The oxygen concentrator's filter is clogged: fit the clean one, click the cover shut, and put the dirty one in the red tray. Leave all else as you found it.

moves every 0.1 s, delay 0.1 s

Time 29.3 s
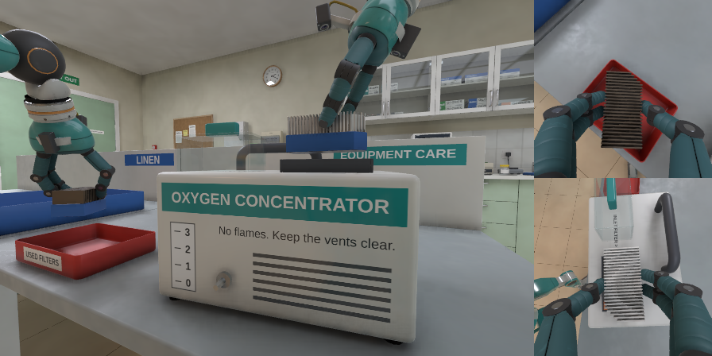C503 R521485328457589513530500595044t500469645i512530647m488530646e611463298 L411511365492588547598500518044t500531645i512470646m488470646e386464269 E488503

R500500500
hold
hold
R500500499
R499501497500500501500
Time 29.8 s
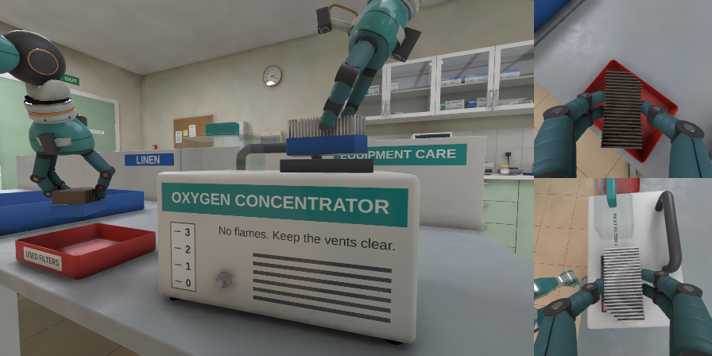C503 R521486328457589513530501595044t500469645i512530647m488530646e611463298 L411511365492588547598500518044t500531645i512470646m488470646e386464269 E488503

R499501495
R499501495
R498502495 L500500500500499500500
R498502495500500501500
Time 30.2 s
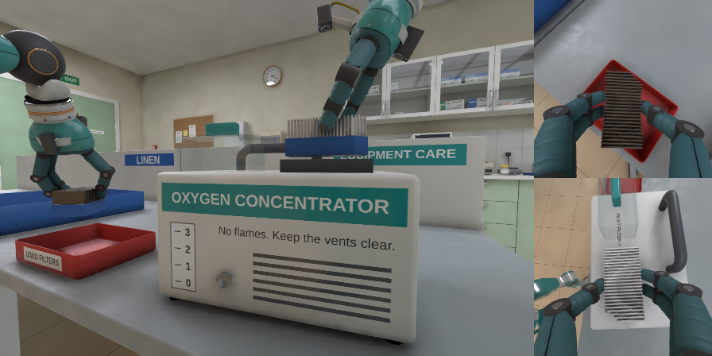C503 R520486326456589513530501595044t500469645i512530647m488530646e612463297 L411511365492588547598500518044t500531645i512470646m488470646e386464269 E488503

R499502496
R500503498
R500505500
R500506500
